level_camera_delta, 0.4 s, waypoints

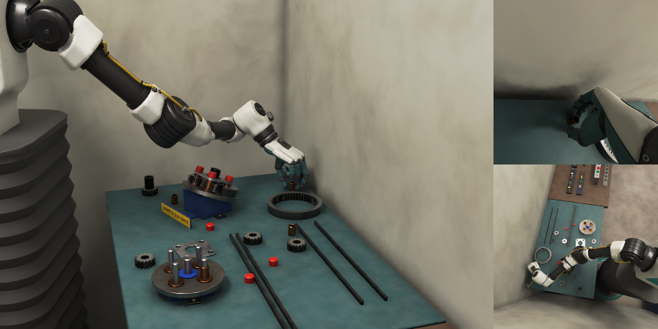R 119 621 1619, 5 100 -2, 94 -5 -33, 22, tips 15 28 124, 23 65 126, 6 66 125, -10 40 66, -22 39 60. Base. Camera 1491, 0 33 94, 100 1 0

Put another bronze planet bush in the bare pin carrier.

R500500500500500500489t500505500i500493499m500495500r500500500l500500500 B500500500
